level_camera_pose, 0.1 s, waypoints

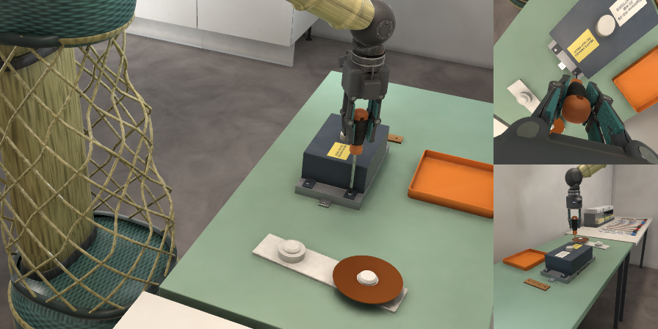R 250 690 1210, 1 100 0, 99 -1 15, 30. Camera 1701, 2 54 84, 100 -3 0
R562673552501600500599499515030

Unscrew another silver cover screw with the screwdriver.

R562674552500600500598500520021
